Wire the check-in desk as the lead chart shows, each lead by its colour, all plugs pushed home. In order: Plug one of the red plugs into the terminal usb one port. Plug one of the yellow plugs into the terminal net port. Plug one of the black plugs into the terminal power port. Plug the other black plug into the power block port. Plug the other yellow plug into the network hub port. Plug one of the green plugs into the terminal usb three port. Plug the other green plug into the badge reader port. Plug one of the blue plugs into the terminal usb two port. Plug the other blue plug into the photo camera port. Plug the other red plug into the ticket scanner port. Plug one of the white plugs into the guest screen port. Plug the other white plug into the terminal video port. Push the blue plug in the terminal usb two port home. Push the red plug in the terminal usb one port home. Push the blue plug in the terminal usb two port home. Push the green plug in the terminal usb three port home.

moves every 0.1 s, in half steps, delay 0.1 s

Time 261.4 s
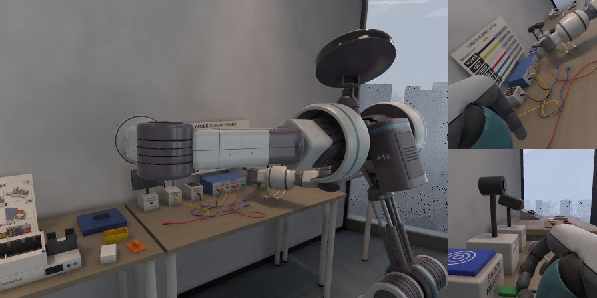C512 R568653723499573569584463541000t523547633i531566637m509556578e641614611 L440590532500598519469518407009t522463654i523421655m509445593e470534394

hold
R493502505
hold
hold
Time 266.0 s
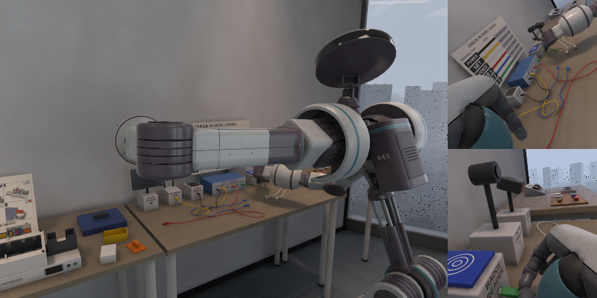C512 R568653723477574563587486548000t523548632i529565635m509555580e649619609 L440590532500598519469518407009t522463654i523421655m509445593e470534394

R500500500t501501499i500498499m500499504
Rt502505497i501494497
Rt502509495i502492495m500500499
Rt501506497i501495497m500501499
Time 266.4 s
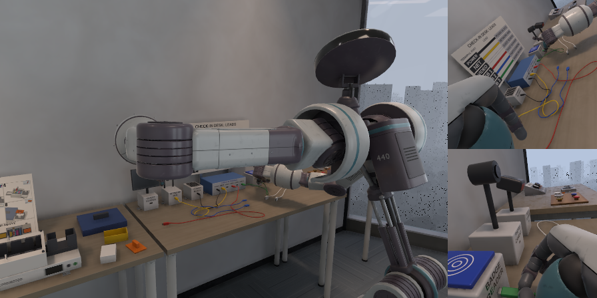C512 R568653723477574563587486548000t524548631i529564634m509554584e649619609 L440590532500598519469518407009t522463654i523421655m509445593e470534394

Rt500499499i499504499m500500503
Rt500490502i497513502m500500508
Rt500487502i497516502
Rt500490502i498512502m500500507
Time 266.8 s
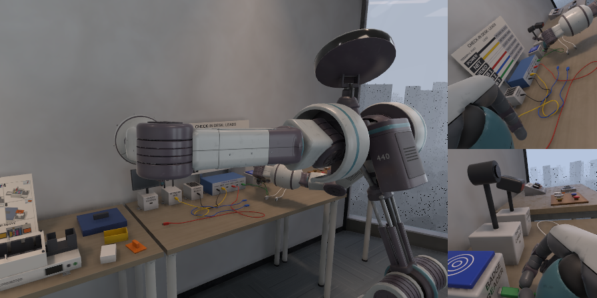C512 R568653723477574563587486548002t524542632i528574635m509554589e649619609 L440590532500598519469518407009t522463654i523421655m509445593e470534394

Ri499505500
hold
Rt500500501i499499500
Rt500501500
Ri500499500
hold
R500502500i500499500
R500506500t501501500
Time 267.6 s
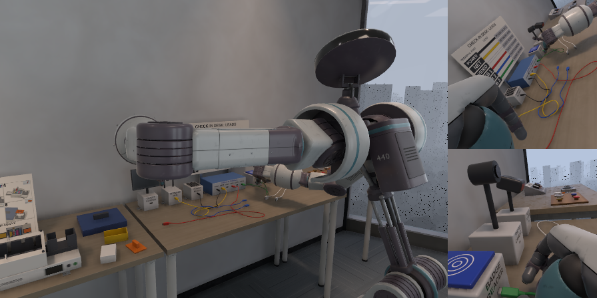C512 R568653723477574563587486548008t524538633i527578635m509554593e649619609 L440590532500598519469518407009t522463654i523421655m509445593e470534394

R500508502
R500510502
R500508500
R502508500
